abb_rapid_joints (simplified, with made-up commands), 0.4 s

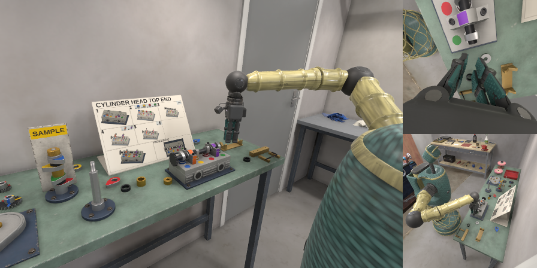R joints 124 52 66 114 110 86 1, 656 -223 128, 0 0 -100, 84 -55 0, 20. Torso joints 534. Base. Camera 90 432 456, 71 -61 -35, -64 -77 5
MoveAbsJ [123.9,51.6,66.5,114.2,110.0,85.5,0.6], v10, fine, tool0;
g_MoveTo 20.0;
Set_torso [534.2];
Set_base [0.0,0.0,0.0];

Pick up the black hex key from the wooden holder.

MoveAbsJ [128.0,56.7,60.6,116.0,110.1,85.5,32.5], v150, fine, tool0;
Set_base [0.1,0.0,0.0];
